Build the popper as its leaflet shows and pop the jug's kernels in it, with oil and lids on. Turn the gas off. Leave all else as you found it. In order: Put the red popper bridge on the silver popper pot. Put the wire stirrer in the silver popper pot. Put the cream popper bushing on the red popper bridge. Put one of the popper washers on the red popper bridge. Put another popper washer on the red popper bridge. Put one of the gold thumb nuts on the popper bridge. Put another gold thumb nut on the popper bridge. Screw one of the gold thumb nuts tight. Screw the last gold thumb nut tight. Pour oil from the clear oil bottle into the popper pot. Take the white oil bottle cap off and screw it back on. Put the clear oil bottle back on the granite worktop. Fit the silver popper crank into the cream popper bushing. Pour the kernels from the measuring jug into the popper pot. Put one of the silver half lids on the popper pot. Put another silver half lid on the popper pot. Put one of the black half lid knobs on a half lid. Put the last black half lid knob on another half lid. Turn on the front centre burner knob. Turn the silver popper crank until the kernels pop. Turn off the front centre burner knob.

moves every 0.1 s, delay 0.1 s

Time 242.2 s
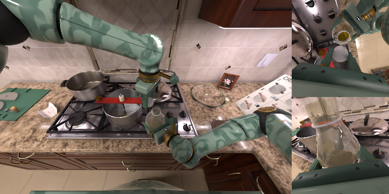C545 R506619320453534582587500550092e596574289 L499587320500600500450500413043e433508299 E500545

R499504500
hold
hold
hold
hold
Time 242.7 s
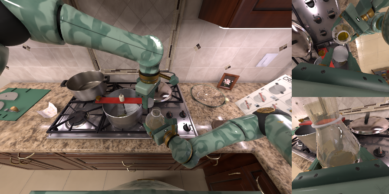C545 R506620320454534582587500550092e596574289 L499587320500600500450500413043e433508299 E500545

hold
R500499500
hold
hold
L500500500
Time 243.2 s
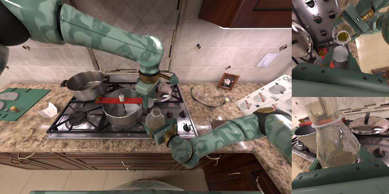C545 R506620320454534582587499550092e597574289 L499587320500600500450500413043e434508299 E500545

hold
hold
hold
hold
hold
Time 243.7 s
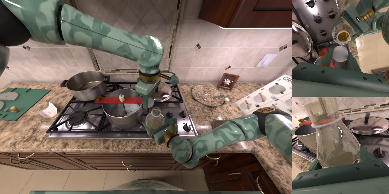C545 R506620320454534582587499550092e597574289 L499587320500600500450500413043e434508299 E500545

L510500493
L520502487
L522507486
L518511488
L509511493
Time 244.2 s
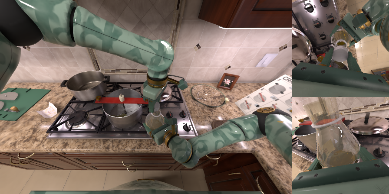C545 R506620320454534582587499550092e596574290 L507590315500600500450500413043e441509299 E500545

L502509498
L500507500
L500507499
L500507499
L500506500
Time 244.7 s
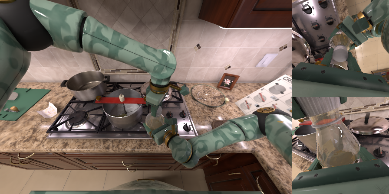C545 R506620320453534582587499550092e597574289 L508594315500600500450500413043e443511300 E500545

R500499499499500500500 L500504499
R499498500
hold
hold
L500502499500522500500
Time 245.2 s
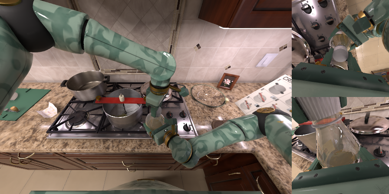C545 R506621320454534582587500550092e597574289 L508595315500600500450500413043e443511300 E500545

L500502499500543500500
L499502499499552500500
L499502499499552500500
L500503499499552500500
L500503498499553500500
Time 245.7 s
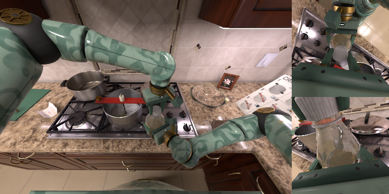C545 R506620320454534582587500549092e597574289 L508595315500600500401500483043e439521304 E500545

L500502498499553500500
L499502498499552500500
L499502498499552500500
L500503498499552500500
L500503499499553500500
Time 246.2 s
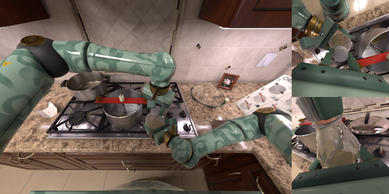C545 R506620320453534582587500550092e597574289 L508595315500600500429500571043e436532307 E500545

L500502499499553500500e498525503
L499502499500553500500
L499502498500553500500
L499502498500552501500
L500503498499552501500e502523500
